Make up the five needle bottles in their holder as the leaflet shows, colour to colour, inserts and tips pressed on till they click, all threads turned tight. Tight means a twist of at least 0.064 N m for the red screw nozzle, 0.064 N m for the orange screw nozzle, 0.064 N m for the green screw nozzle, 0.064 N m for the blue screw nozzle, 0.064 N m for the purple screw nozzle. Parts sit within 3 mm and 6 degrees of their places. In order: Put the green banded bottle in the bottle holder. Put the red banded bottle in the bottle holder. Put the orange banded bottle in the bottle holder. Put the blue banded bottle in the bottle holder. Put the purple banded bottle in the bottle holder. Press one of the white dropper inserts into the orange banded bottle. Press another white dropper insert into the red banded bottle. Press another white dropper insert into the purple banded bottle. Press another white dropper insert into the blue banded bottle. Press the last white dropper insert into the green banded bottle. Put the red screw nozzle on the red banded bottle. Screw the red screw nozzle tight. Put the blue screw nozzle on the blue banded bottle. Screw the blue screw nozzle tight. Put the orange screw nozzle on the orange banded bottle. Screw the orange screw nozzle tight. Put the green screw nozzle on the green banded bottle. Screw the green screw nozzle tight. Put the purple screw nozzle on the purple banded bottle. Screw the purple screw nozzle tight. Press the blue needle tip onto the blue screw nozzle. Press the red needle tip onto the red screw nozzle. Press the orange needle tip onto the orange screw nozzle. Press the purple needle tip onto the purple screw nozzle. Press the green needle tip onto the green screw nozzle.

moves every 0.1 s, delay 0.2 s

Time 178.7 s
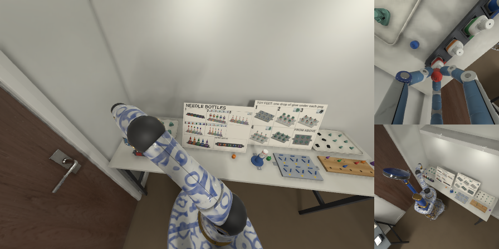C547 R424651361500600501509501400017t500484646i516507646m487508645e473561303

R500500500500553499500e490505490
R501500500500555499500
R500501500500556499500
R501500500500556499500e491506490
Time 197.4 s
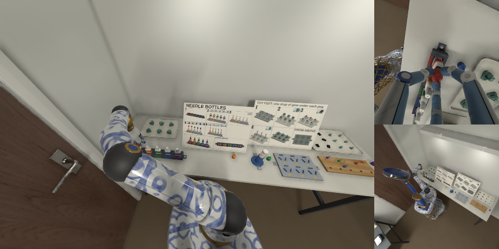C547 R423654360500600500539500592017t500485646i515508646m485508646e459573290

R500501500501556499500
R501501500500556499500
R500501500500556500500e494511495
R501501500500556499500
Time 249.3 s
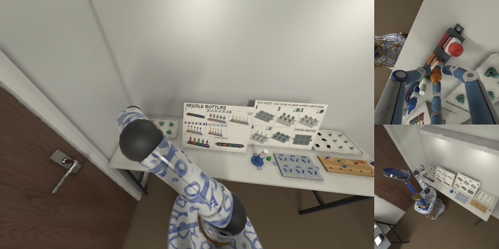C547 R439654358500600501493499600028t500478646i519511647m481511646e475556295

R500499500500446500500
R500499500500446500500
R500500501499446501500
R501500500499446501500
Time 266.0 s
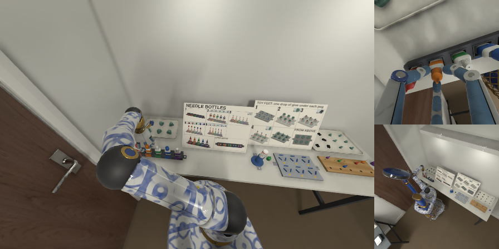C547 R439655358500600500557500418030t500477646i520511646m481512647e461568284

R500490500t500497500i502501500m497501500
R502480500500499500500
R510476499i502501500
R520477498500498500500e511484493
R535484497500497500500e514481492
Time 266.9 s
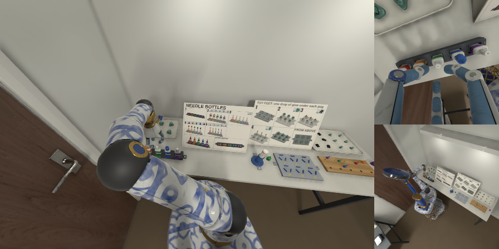C547 R457644356499600501561501420035t500474646i522512646m478513647e468557281

R554498498500496499500
R554497498500497499500
R554497497500497499500
R555497497500496499500
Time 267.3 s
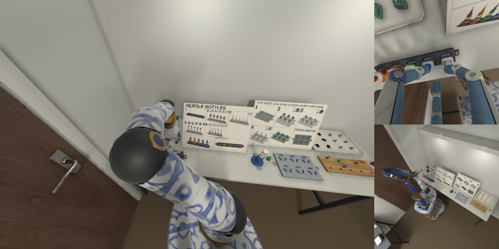C547 R481643355499600501565501424035t500474646i522512646m478513647e478548281

R555497498500496499500
R554497498500497498500
R554497498500497498500
R554497498500496499500
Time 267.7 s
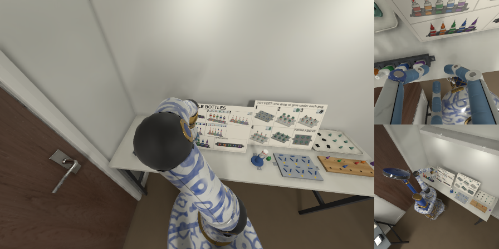C547 R505643353499600501569502428035t500474646i522512646m478513647e489541283

R554498498500496499500
R555498498500497499500
R555498498500497499500
R554498498500496499500
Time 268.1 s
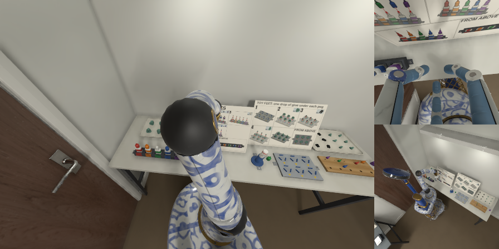C547 R529642352499600501573501432035t500474646i522512646m478513647e500537288

R554497498500496499500
R554498498499497499500
R554499497499497499500
R554499498500496499500
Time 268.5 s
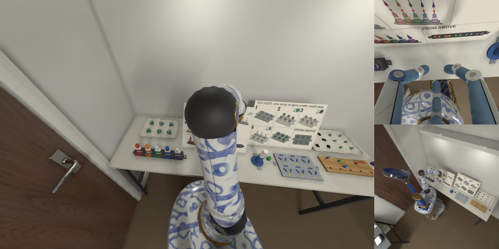C547 R556641350499600500577501436035t500474646i522512646m478513647e512536297

R554498498500496500500
R554499498500497500500
R553499497501497499500
R553499497501496499500
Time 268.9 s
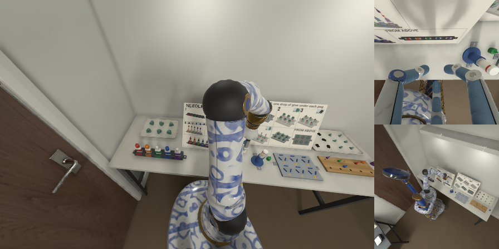C547 R577640349499600500580501440035t500474646i522512646m478513647e519538305

R554499497500496499500
R554500497500497500500e531517522
R553500497501497500500e533518520
R554501497501496499500
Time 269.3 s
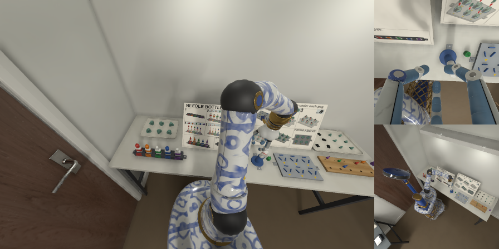C547 R601639347499600500583500445035t500474646i522512646m478513647e532544316

R551505496501496499500
R537521496501497499500
R523536496501497499500
R511542498501497499500
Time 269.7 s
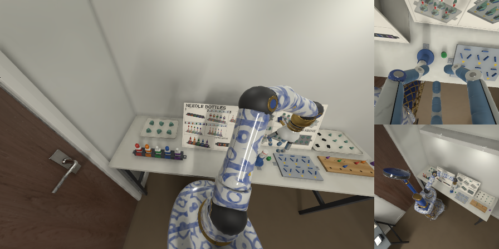C547 R623641346499600500586501450035t500474646i522512646m478513647e549552324

R503540499501498499500
R499531500500498499500
R498522501
R499511500
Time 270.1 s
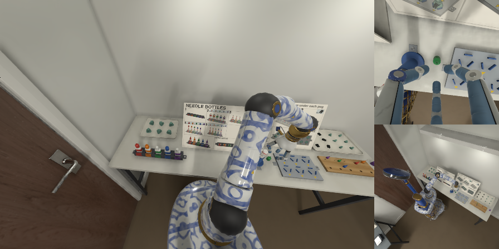C547 R628659345499600500588501453035t500474646i522512646m478513647e558560328

R499503500
R499500500501500500500
hold
hold
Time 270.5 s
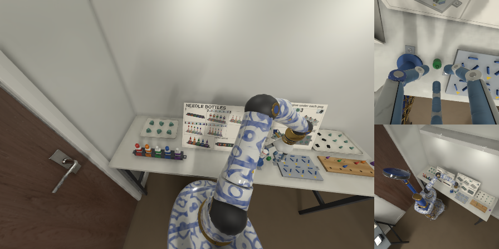C547 R628663345500600500589500454035t500474646i522512646m478513647e559563329

R501506502
R502513503
R501517502
R500517500
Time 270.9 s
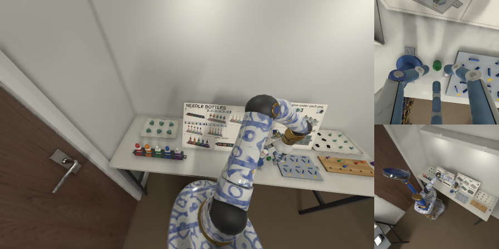C547 R628665346500600501589501454035t500474646i522512646m478513647e559563330

R500514500
R500511500
R499506500
hold
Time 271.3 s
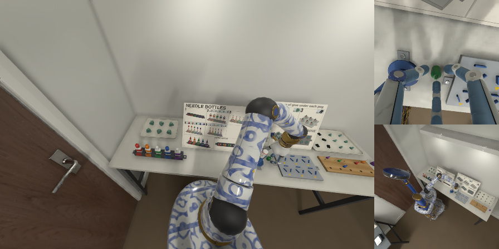C547 R628672346500600500589500454035t500474646i522512646m478513647e562567331

R500500500
Rt500502500i498499500m503498500
Rt500505500i496498500m505497500
Ri496498500
Rt500505500i496498500m505497500
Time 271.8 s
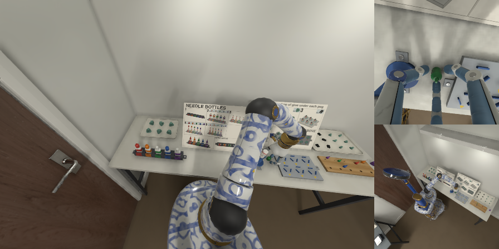C547 R628673346500600501589500454033t500475646i522512646m479512647e562568332

Rt500505500i496498500m505497500
Rt500505500i496498500m505497499
Rt500505500i496498500m505497499
Rt500501500i499499500m502499499
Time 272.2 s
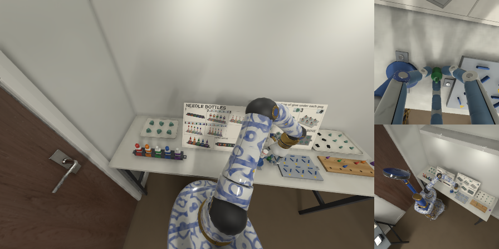C547 R628673346500600501589500454020t500482647i517510647m485508647e562568332

Rt500503498i494497497m506497497
Rt500506497i491495495m509495495
hold
Rt500506497
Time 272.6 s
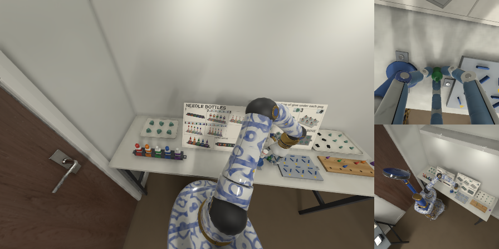C547 R628673346500600501589500454018t500483646i516509646m486508646e562568332

hold
hold
R500494500
R500488500
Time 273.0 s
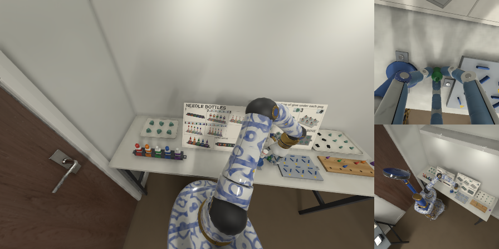C547 R628673346500600501589500454017t500483646i515509646m486508646e562568332

R500478500e492492498
R500468500499499500500
R500458501499494500500
R499451501500486500500
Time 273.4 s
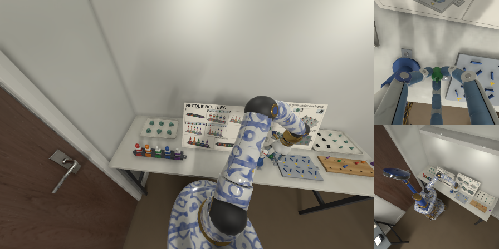C547 R628666346500600501589500454017t500483646i515509646m486508646e560565331

R496449502500473500500
R491451503500461501500
R476464505500455501500
R461479507500454500500
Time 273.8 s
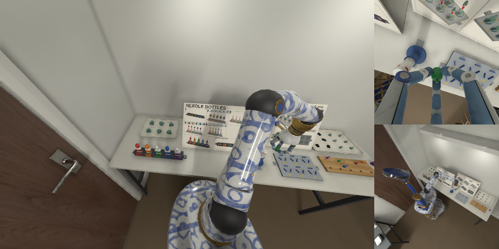C547 R627644346500600500599500484017t500483646i515509646m486508646e555555324

R452491507500455500500
R449497505500455501500
R448499503499454501500
R447500502499454501500
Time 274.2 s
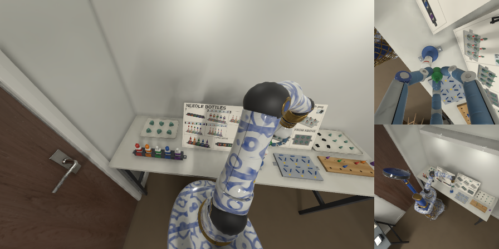C547 R610636349501600501586499551017t500483646i515509646m486508646e546544313

R447501502500454501500
R447501502500455501500m507496497
R447501502500455501500
R448501502500455501500
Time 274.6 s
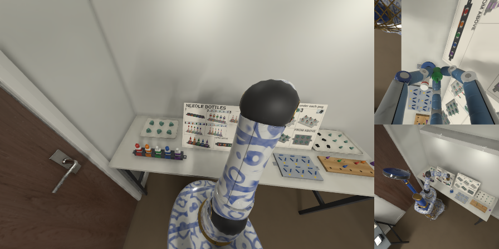C547 R586637350500600501531499595017t500483646i515509646m486508646e538536300

R448500502499455501500
R448500502499455501500
R449501502500455501500
R448501502500455501500
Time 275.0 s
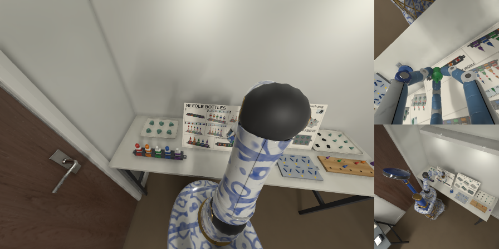C547 R563637351501600500462500593017t500483646i515509646m486508646e533532291

R448501502500456501500
R449501502500455501500
R448501502500455502500
R448501502500455502500
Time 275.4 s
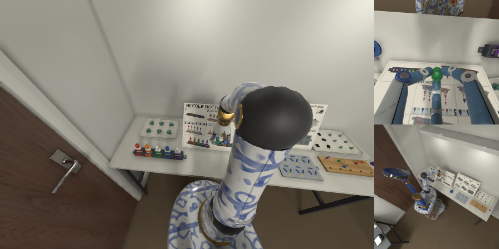C547 R540638353501600500411501546017t500484646i515509646m486508646e530531286

R449501501500455501500
R449501501500455501500
R449501502500455501500
R448502502500455502500
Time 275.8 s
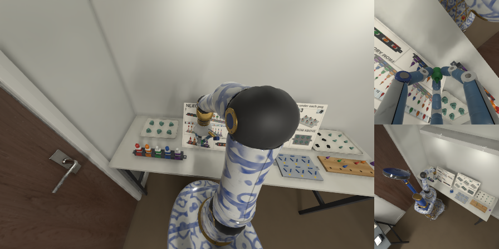C547 R517638354501600500403501478017t500483646i515509646m486508646e527531287

R448502502500455502500
R449501502500455501500e483506513
R449501502500455501500
R448501502500455502500
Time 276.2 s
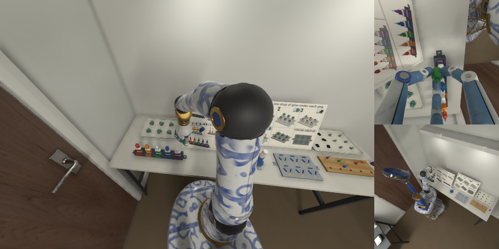C547 R493639355501600500440501420017t500484646i515509646m486508646e521533292

R449501503500455502500
R450502502500456502500i493494496m507495497
R453502502500460502500
R461503502500465502500
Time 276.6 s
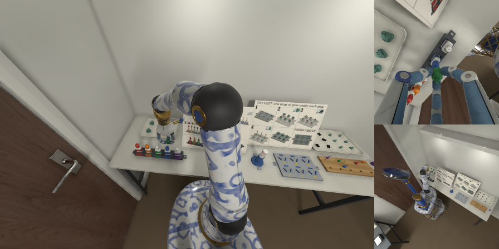C547 R470639356501600500507500400017t500484646i515509646m486508646e513537299

R474508502501473502500
R486512501501481501500
R494508501500490501500
Rt500505498i493497497m505496497
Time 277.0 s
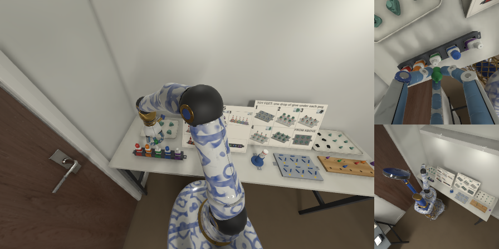C547 R455642357500600500553500415017t500483646i516508646m487507647e507542307

Rt500504498i494498497m504497498
hold
R501501500
R502508500
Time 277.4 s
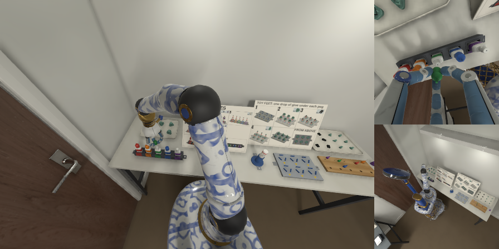C547 R454643357500600500558500418018t500483646i516509646m486507647e506543309

R502515499
R501517499501500500500
R501515500t500505498i495496497m505497497
R501511500
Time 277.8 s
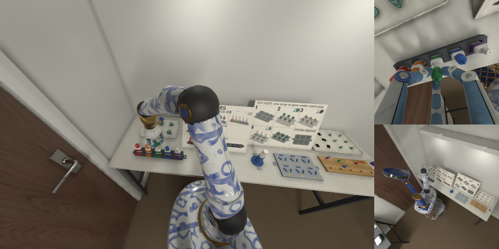C547 R455648357500600500557500418018t500483646i516509646m486507647e506544310

R500508500
R500506500i494496497
R500506500500504500500t500506498i492495497m505497498
R500503500500525499500e492501495
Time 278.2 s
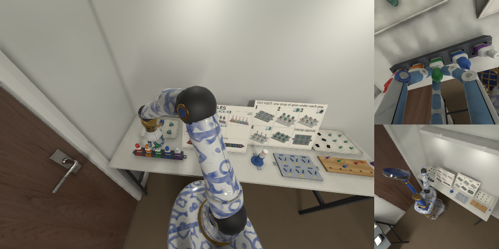C547 R455653357500600501558501418018t500483646i517509646m487507646e505545312

R500500500500546499500i491495496m506496497
R500500500500555499500m507496497
R500500501500557499500m507495497
R500500501500557499500
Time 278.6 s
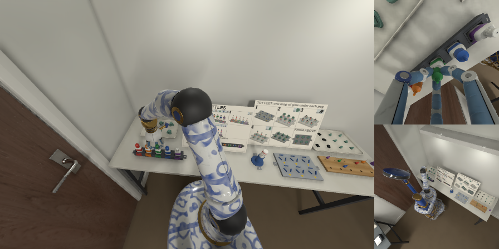C547 R455653357500600501513501401017t500484646i516508646m486508646e502545310

R500501500500556499500
R501501500500557499500e488500490
R501500500500557499500
R500500500500556499500
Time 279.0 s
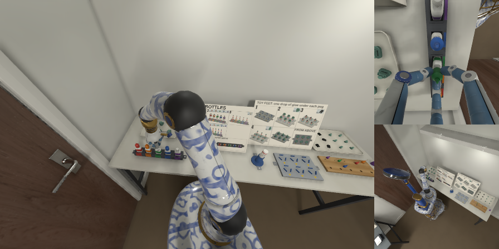C547 R455653357500600501432500427017t500484646i516508646m486507647e498545306

R501501500500556499500
R501501500500557499500i492497496
R500500500500557499500e488502490
R500500500500557499500
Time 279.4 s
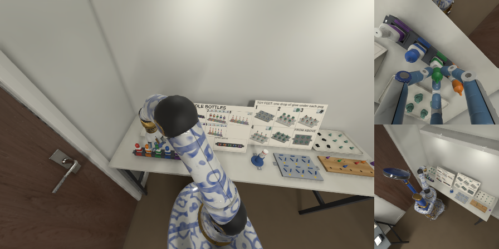C547 R455653357500600500400500506017t500484646i516508646m487507647e493546302

R500501500501557499500
R500501500501556499500
R500500499500556500500
R500500500500557500500e487504489
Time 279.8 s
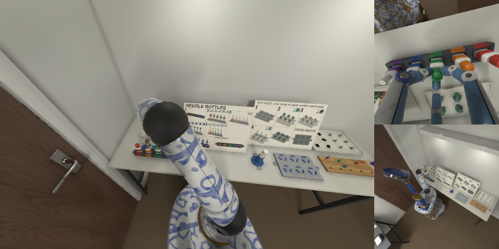C547 R455653357500600501441500581017t500484646i516508645m487507647e488547298

R500500500501557499500
R500501499501557499500
R500501499500557500500
R500500500500556500500
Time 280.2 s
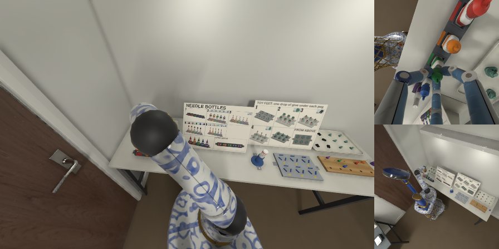C547 R455654356500600500525499597017t500484646i516508645m486507647e482549294

R500500500501557499500e484510488
R500501500501557499500
R499500500500557499500
R500500500500557500500
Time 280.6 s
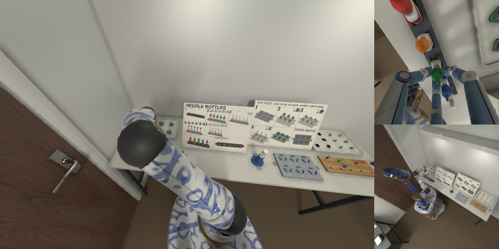C547 R455653356500600500591500542017t500484646i516508645m486507647e476551289

R500501501501557500500e483513489
R500501501501556499500
R499501500500556499500
R500501500500557500500
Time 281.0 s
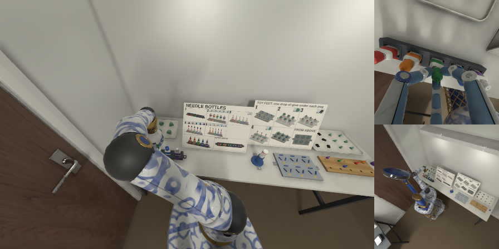C547 R455654356500600501585500448017t500484646i516509645m486507647e468558284

R500500501500553500500t500504498i494498498m506497497e486516492
R500500500500532500500t500501499i498499499m502499499
R500501500500511500500t500499500i501500500m499500500
Rt500499500i501500500m499500500
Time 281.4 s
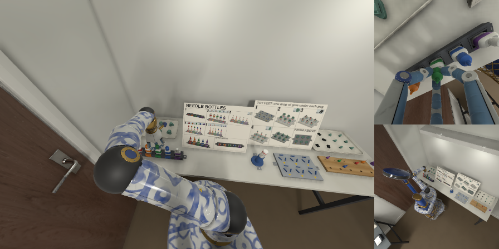C547 R454654356500600500532500405017t500484646i516509646m486507647e463563281

Rt500498500i501501500m498501500
Rt500497500i502501500m498501500
Ri502502500m498501500
Rm497502500
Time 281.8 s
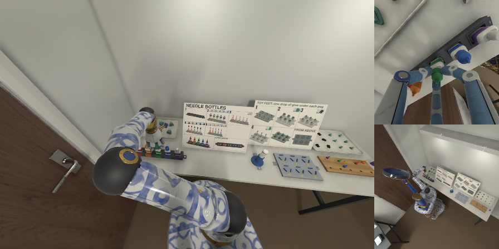C547 R454654356500600500528500404021t500482646i517509646m484508647e462564281

Rt500499500i500501500
Rt500499500
Ri500500501
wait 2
R500499500500477500500
R500499499500454500500t500499501
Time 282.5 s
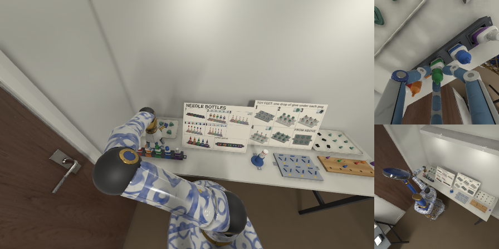C547 R454654356500600500528500404027t500479646i519511647m481510647e462564281

R501499499500447500500
R501499500500446500500
R500500500500445500500
R500500500500446501500e512490509
